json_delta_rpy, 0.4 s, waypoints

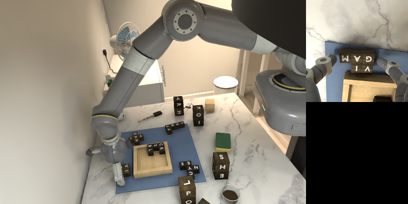R 682 162 41, 1 -2 -100, 34 -94 2, 86, tips 0 -56 176, 30 125 157, 0 54 178, -30 125 157. Camera 367 671 721, 22 -81 -54, -98 -18 -12

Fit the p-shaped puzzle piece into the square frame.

{"arm": {"position": {"x": 0.0, "y": -0.1, "z": -1.9}, "rotation": {"roll": 0.0, "pitch": -0.1, "yaw": 0.0}, "grip": 0.50, "thumb": {"thumb_x": 0.0, "thumb_y": 8.0, "thumb_z": 0.0}, "index": {"index_x": 0.0, "index_y": -0.3, "index_z": 0.0}, "middle": {"middle_x": 0.0, "middle_y": -9.0, "middle_z": 0.0}, "ring": {"ring_x": 0.0, "ring_y": -0.2, "ring_z": 0.0}}}
